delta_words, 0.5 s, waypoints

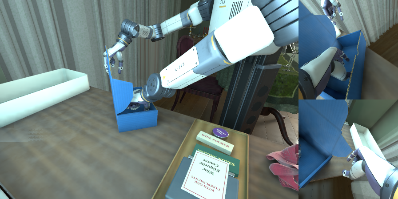R -167 233 725, 4 99 -13, -88 -2 -48, 20, tips 15 23 125, 15 72 126, 7 44 74, -10 40 66, -21 39 60. L -37 346 549, -5 97 23, 74 19 -65, 24, tips 15 -20 125, 15 -74 125, 6 -43 74, -10 -40 66, -21 -39 60. Camera 1099, 1 47 88, 100 -2 0

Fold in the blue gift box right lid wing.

R right 13 down 9 near 29 tipnear 2 open 1t500500500i500501500m500500500r500500500l500500500 L right 1 down 17 tipaway 1 open 3t499504501i500500500m500500500r500500499l500500500
